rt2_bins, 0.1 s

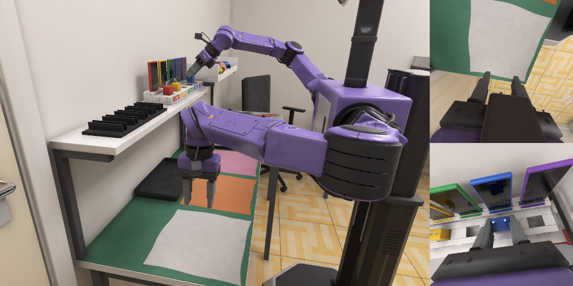R 644 -277 1129, 71 -1 -71, -1 -100 0, 35. L 454 315 882, 1 0 -100, -100 2 -1, 48. Base. Camera 310 873 1254, 18 -92 -35, -98 -19 2

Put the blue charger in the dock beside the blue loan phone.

0 129 128 127 128 128 128 186 128 128 128 128 128 128 124 128 128 128
